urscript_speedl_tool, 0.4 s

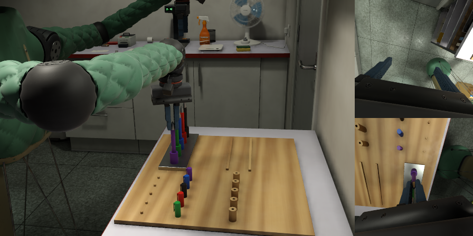R -30 409 1089, 0 100 0, -99 0 -16, 10. L 18 235 1812, 0 100 0, -18 0 -98, 110. Base. Camera 555, -1 34 94, 100 4 0

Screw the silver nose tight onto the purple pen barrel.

speedl(in_tool([0.001, 0.000, 0.000, -0.01, 0.00, -0.29]), a=5) # right
rq_move(201) # right
speedl(in_tool([0.000, 0.000, 0.000, 0.00, 0.00, 0.00]), a=5) # left
rq_move(0) # left
set_base([0.000, 0.000, 0.000])
